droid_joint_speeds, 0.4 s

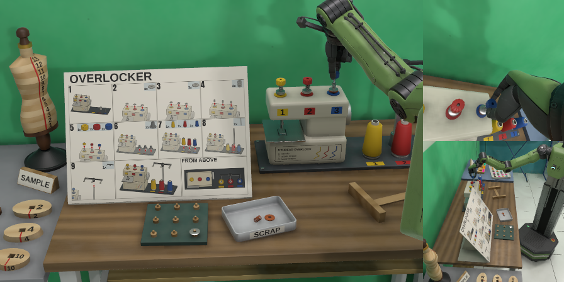R joints 46 43 72 -103 52, 542 -582 260, 0 0 -100, 17 -98 0, 10, tips 15 29 124, 15 64 125, 7 45 63, -10 42 56. Torso joints 770. Base. Camera -72 757 856, 54 -69 -48, -80 -60 -3

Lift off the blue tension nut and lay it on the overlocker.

[0.24, -0.16, -0.22, 0.28, -0.47, 1.00, 0.000, 0.000, 0.000, 0.000, 0.000, 0.000, 0.000, 0.000, 0.000, 0.000, 0.000, 0.000, 0.000, 0.000, 0.000, 0.000]
